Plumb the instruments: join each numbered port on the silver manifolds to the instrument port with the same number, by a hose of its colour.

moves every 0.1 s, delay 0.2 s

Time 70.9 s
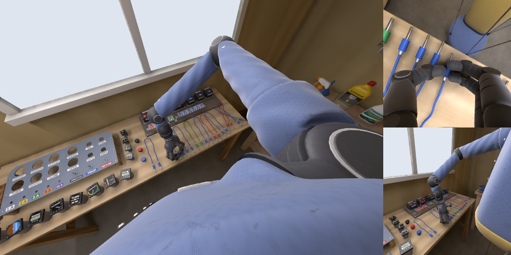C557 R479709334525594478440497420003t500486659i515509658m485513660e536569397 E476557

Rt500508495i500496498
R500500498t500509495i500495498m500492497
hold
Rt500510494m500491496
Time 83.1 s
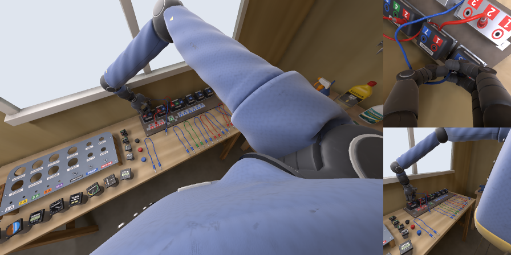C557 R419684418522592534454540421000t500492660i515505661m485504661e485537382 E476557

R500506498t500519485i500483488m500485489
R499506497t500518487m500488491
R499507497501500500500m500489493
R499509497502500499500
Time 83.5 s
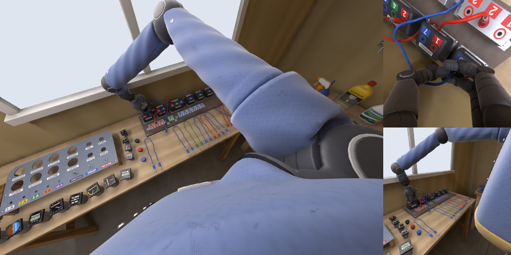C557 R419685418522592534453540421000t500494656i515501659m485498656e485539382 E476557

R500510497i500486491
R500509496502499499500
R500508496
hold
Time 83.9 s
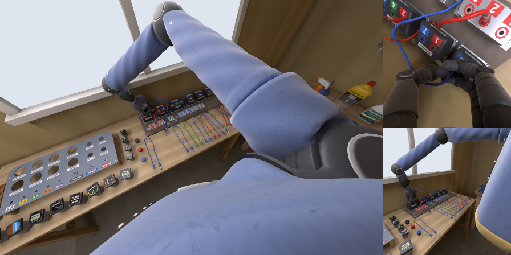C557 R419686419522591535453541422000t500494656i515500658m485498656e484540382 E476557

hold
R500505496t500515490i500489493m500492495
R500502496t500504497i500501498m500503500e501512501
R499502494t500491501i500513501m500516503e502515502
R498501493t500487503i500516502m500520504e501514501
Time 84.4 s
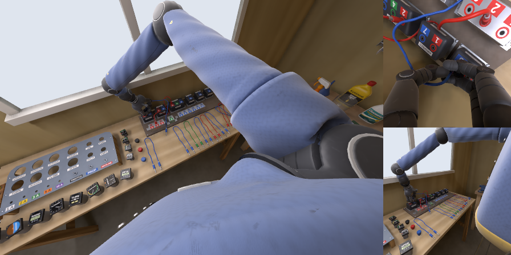C557 R419686419521591536454542422000t500494656i515501658m485498656e484539382 E476557

R497500492t500486504i500515503m500517505
R498499491t500489502i500513503m500514504
R501487490500500501500t500493501i500507501
R507477486498500504500i500502500m500503500
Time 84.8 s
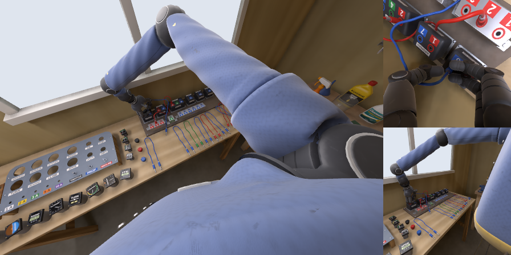C557 R419685416522591536454542422013t500480659i515516659m485515659e486542383 E476557

R513471483496500510500t500499500i500499500m500499500
R517470480493499515500t500501500
R520471478491500517500t500503500
R527480472487505516500t500504500e577492523
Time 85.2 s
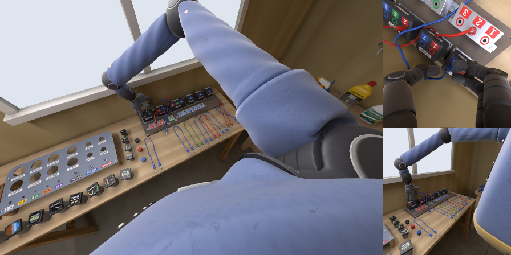C557 R422677411513593533450535421022t500475659i515519660m485520660e496535387 E476557

R533491467483510514500
R536509466480515507500
R538527468478519499500
R538536470476520495500e531540506
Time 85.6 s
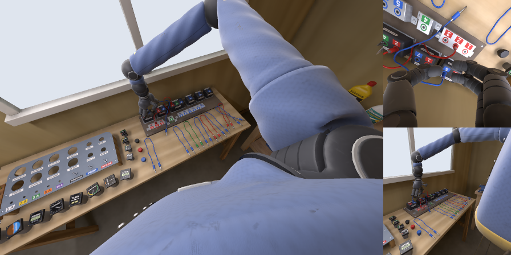C557 R433672399494599515438508422017t500479659i515519660m485519660e526531397 E476557

R538538471476520495500e532541504
R533543475480516497500e530546502
R525549481485512499500e523546499
R515544489491507500500
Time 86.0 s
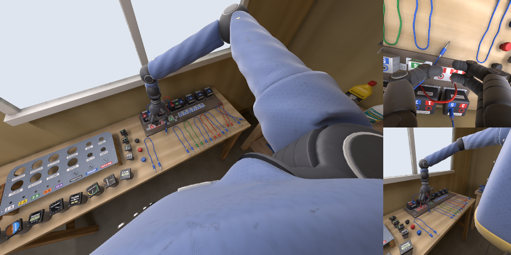C557 R449686386499599484419490443017t500479659i515519660m485519660e542545400 E476557

R505532496
R500517498
R499505498
hold
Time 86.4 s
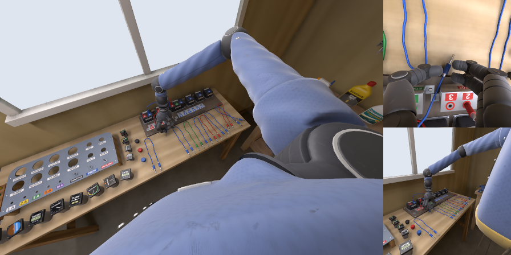C557 R454704382498596473414484451017t500480659i515519660m485519660e547562399 E476557

hold
hold
R500500500498501502500
R500503501496502504500
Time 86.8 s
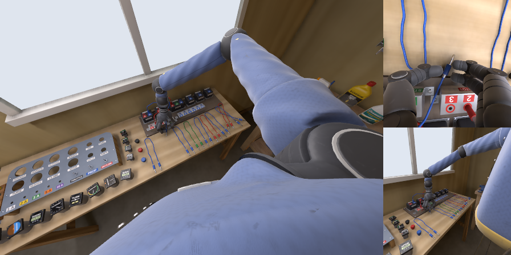C557 R454705382498596474414484451017t500480659i515519660m485519660e548563399 E476557

R501505502496502504500
R501504501
R500504499499501501500
R499504498
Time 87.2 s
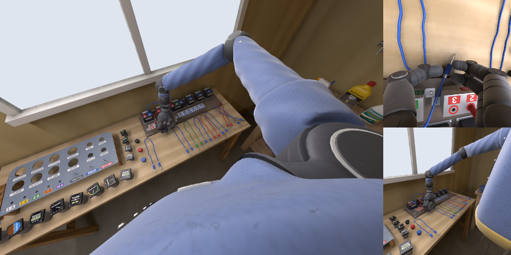C557 R454707383493595469414478454017t500480659i515519660m485519660e551565399 E476557

R500504498
R500504499
R500503499
R500499499
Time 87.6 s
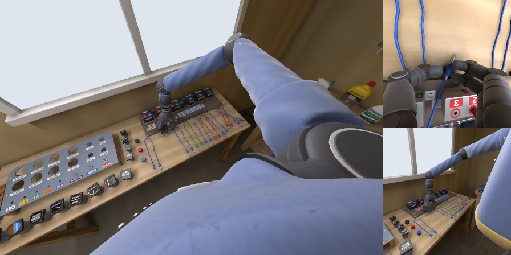C557 R454709382492595469414478454017t500480659i515519660m485519660e552567399 E476557

hold
hold
hold
hold
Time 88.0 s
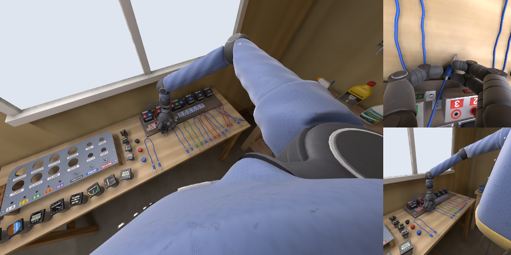C557 R454709383492595469414478454016t500480659i515519660m485519660e552568399 E476557

hold
Rt500501500i500498500m500498500
R499499499t500504500i500495500m500495500
Rm500495500
Rt500504500i500495500m500495500
R499499499t500504500i500495500m500494500
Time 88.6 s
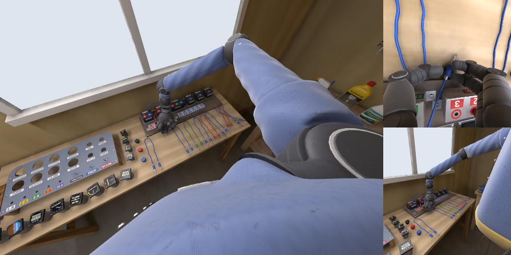C557 R454709383492595469414478454014t500481659i515517660m485517660e552568399 E476557

Rt500504500i500495500
Rt500499500i500494500m500499500
Ri500494499m500500499
Ri500493499
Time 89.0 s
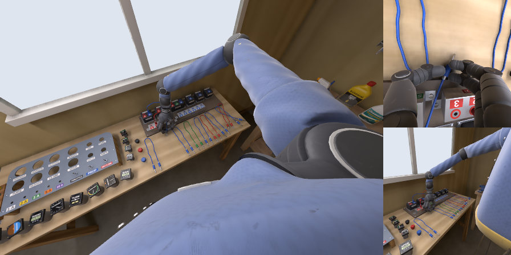C557 R454709383492595469414478454005t500485659i515512661m485513661e552568399 E476557

Ri500493498
Rt500502499i500498498m500499499
Rt500506497i500496496m500496498
Rt500505498i500496497m500497499
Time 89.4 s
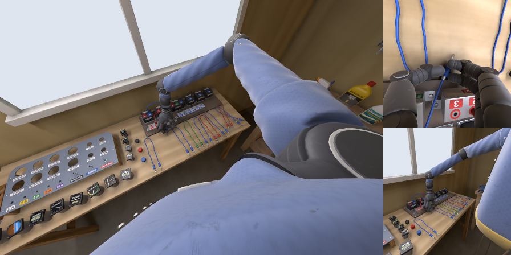C557 R454709383492595469414478454005t500483659i515508662m485512660e552568399 E476557

hold
Ri500495497
Rt500505497i500494497m500496498
Rt500506497m500495498
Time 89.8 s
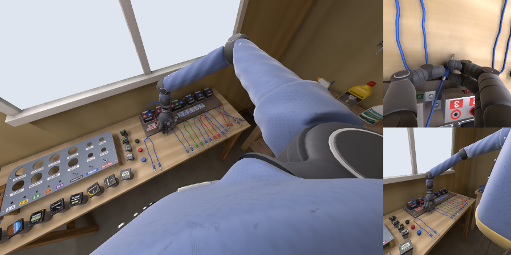C557 R454709383492595469414478454004t500484659i515509661m485512660e552568399 E476557

hold
hold
R499499500t500507496i500493496m500494497
hold
Rt500508496i500492496m500493497
hold
Rt500509495i500491495m500492496
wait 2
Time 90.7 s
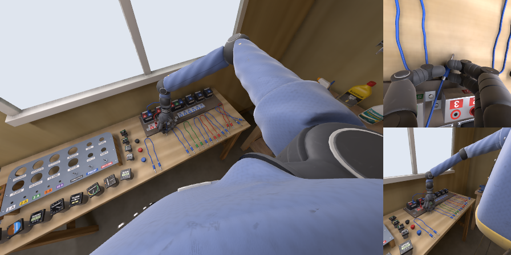C557 R454709383492595469414478454003t500485659i515509661m485512660e552568399 E476557

R499490500502497500500
R499476500505494500500
R501461501510489500500t500510494i500494497
R506451503515484501500t500508495i500499500e503455504
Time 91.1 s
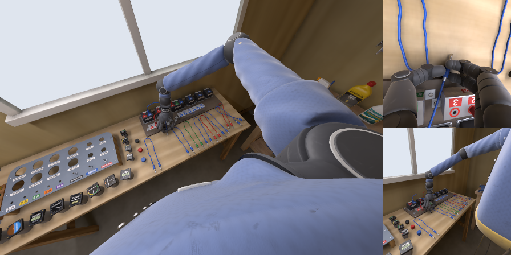C557 R454707383493595470415478452001t500485659i515505659m485512660e552567399 E476557

R512456509517480502500t500508495i500501501m500491496e506454503
R517469516518478504500t500507496i500503502m500491496
R520480520518477506500
R522482523518477507500
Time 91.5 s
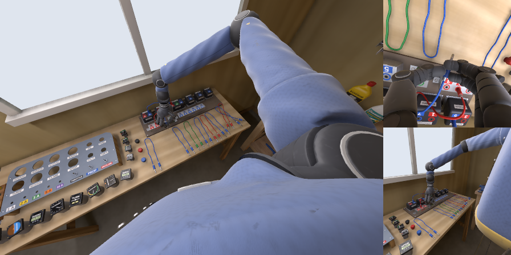C557 R458690387495599490430489429000t500486659i515502658m485513661e554550400 E476557

R522483523518478509500t500507495i500500501m500490495e547482495
R522483522517478511500t500508494i500499500m500490494
R521482522516477512500t500509494m500489494
R522482523515477514500
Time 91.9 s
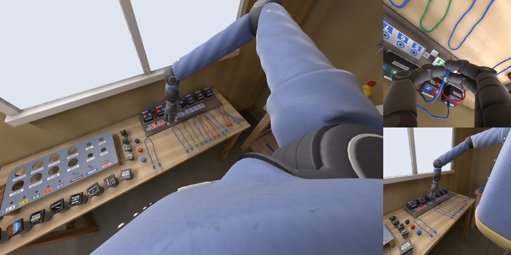C557 R467682397483598512458504409000t500486659i515503659m485513661e569539399 E476557

R521483523513477515500e582507476
R521484523511477516500e579510472
R515496525509479515500
R509514529507483514500
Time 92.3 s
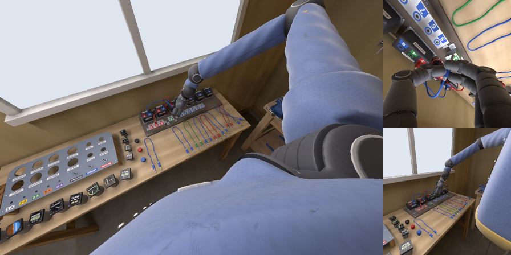C557 R475674407459589521488518402000t500486659i515503659m485513661e598538392 E476557

R501526525504489510500
R497526517502495505500t500509494i500501501m500489493e507533496
R495518507e502527498
R498508501
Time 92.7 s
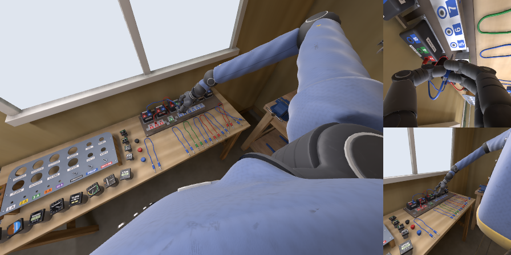C557 R477679418443580518505525403000t500486659i515503659m485513661e614547386 E476557

Rt500508495i500502502m500489494
Rt500506496i500504503m500490495
hold
Rt500507495m500490494
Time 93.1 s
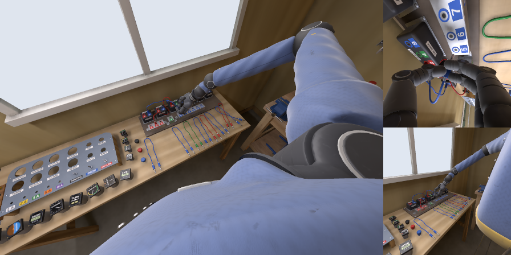C557 R477685419441579518506526404000t500486659i515503660m485513660e615554385 E476557

Ri500501501
R498499500
hold
hold
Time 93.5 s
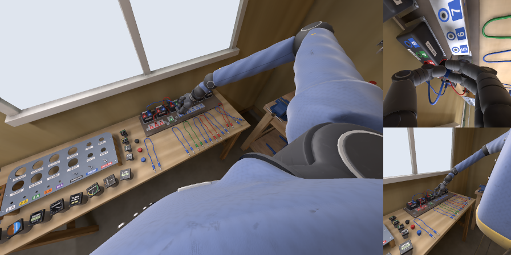C557 R476685420441579518506526404000t500486659i515505661m485513661e615554385 E476557

hold
hold
hold
hold
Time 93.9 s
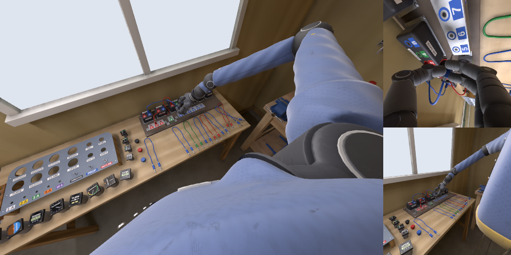C557 R476685420441579518506526404000t500486659i515505661m485513660e615554385 E476557

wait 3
R500498498
hold
R500498498
hold
hold
R499503498
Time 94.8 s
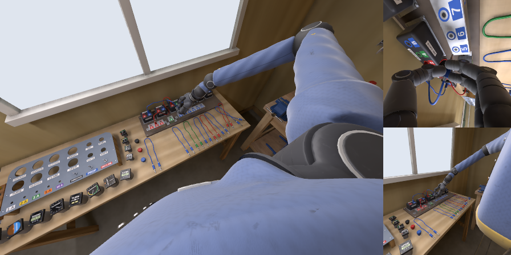C557 R476685420441579518506526404000t500486659i515505661m485513660e615554385 E476557

R499508497
R500511497
R499511498
R497508498
R495504498
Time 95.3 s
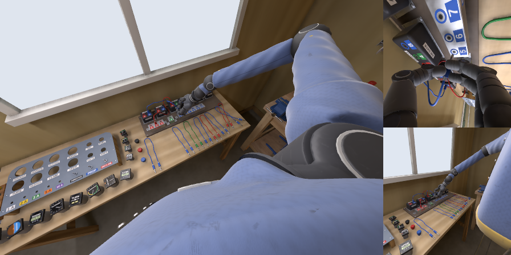C557 R476688419441579518506526404000t500486659i515505661m485513660e614556386 E476557

R495502499m500489493
R496501499
hold
hold
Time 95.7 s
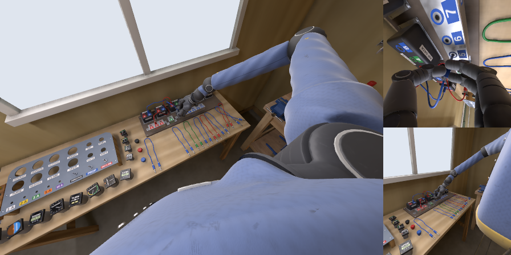C557 R475691419441579518506526404000t500486659i515505661m485513660e612558386 E476557

R499499499
R500500498
R502499498
R504497499
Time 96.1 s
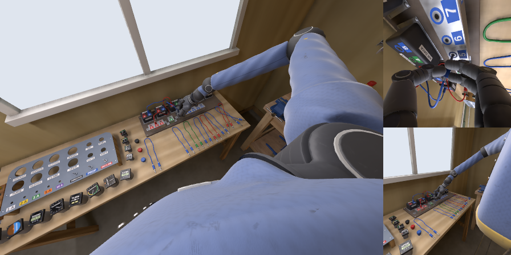C557 R475691419441579518506526404000t500486659i515504660m485513660e612558386 E476557

R505497499
R506498499
R507499499t500505497i500497497m500492496
R506500500500500500500t500506496i500496496
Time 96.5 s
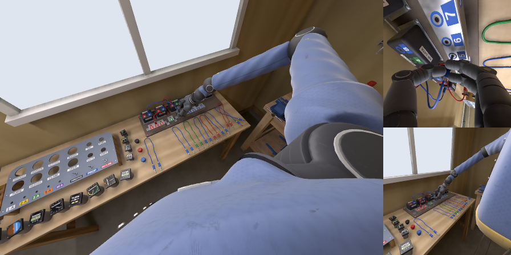C557 R476691419441579518506526404000t500486659i515505661m485513660e613558386 E476557

R505502500t500507496m500490495
R505502500t500508495i500497498m500489494e505505497
R503500499m500488493e505505497
Rt500509494i500498498
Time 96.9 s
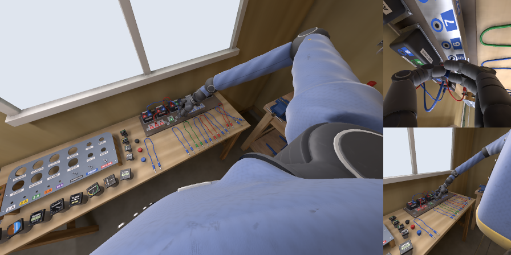C557 R478691419441579518506526403000t500486659i515502658m485513661e615558385 E476557

Ri500498499
hold
R500499499t500511493i500497498m500488494
R500501499t500517489i500492495m500482491
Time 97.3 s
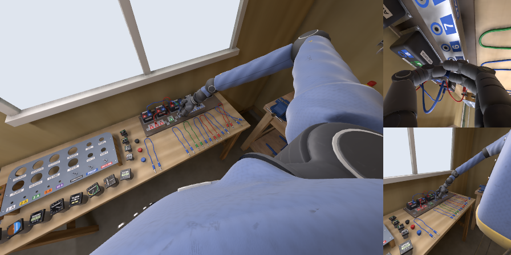C557 R479692419441579517506526403000t500486659i515501657m485514661e616559384 E476557

R500503499t500519486i500490493m500480488
R500504499t500520486i500490494m500478488
R500505499t500520486
R501506498
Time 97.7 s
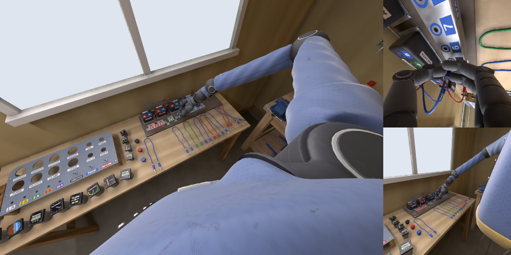C557 R479693419441579518506526404000t500488658i515499656m485515662e616560384 E476557

R501507498
R501506499
R501506499500500499500
R501507498499500494500
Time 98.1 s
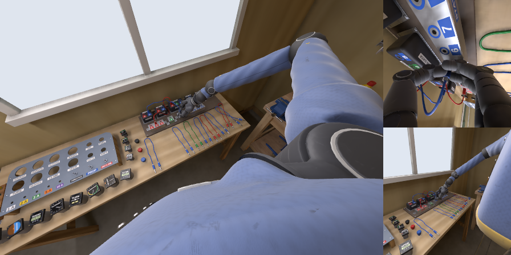C557 R479695419441579518505526404000t500488658i515498657m485515662e616561384 E476557

R502508498497500489500
R501509499496500487500
R501510499496500486500
R502509498496500486500
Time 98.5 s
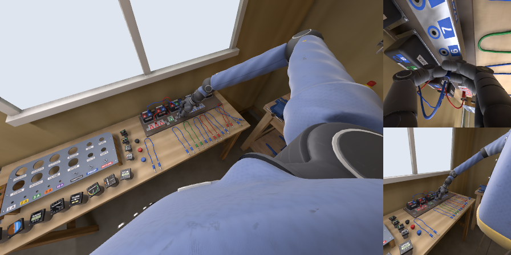C557 R479696420447584516507523403000t500488658i515498657m485515662e612560387 E476557

R503507498497500487500
R503509498498500491500
R503509498
R504511498
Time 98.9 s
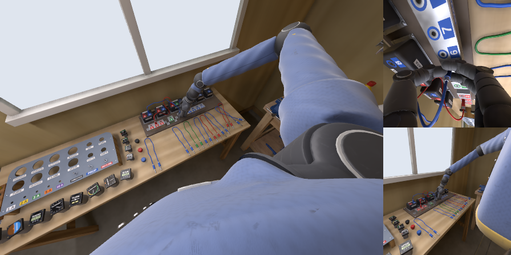C557 R479698420461591511511517402000t500489658i515498656m485515662e601556392 E476557

R503513499
R503515499
R502517499
hold
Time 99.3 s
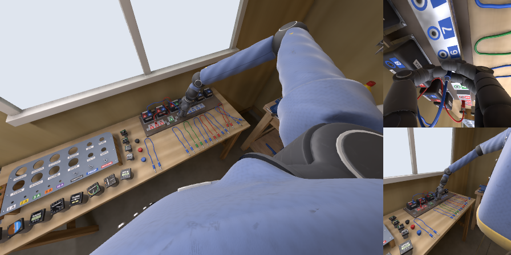C557 R479698420462592511511516402000t500489657i515498656m485515661e598556393 E476557

R499499500500500500500
hold
hold
hold
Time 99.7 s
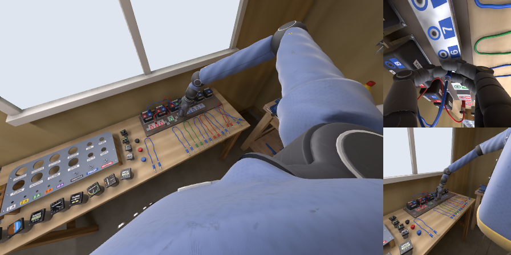C557 R479698420463592509511514402000t500490657i515498656m485515662e597556393 E476557

hold
R500499498t500510494i500495497m500487494
Rt500500499i500499500m500499500
Rt500499500i500502500m500501500
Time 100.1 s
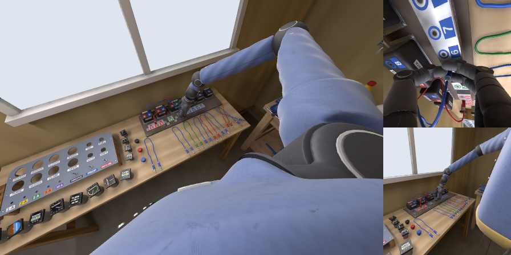C557 R478698420462592510511515402000t500490657i515498656m485515662e598556392 E476557

R500497498t500498500i500503500m500503500
R505488496t500497500i500504500m500504500
R512477493t500492500i500513501m500507499
R524465487501500500500i500516502m500505498e530478489
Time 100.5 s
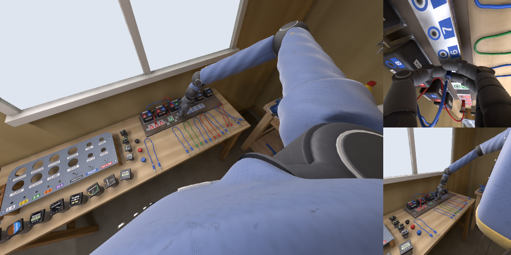C557 R479697419463592510511515402000t500487658i515500656m485518662e598555392 E476557

R533460480501500499500t500496500i500513502m500500498e539475485
R533466468499502495500i500508502m500497499
R527479457497504490500
R516495447494506485500m500498500e480487509
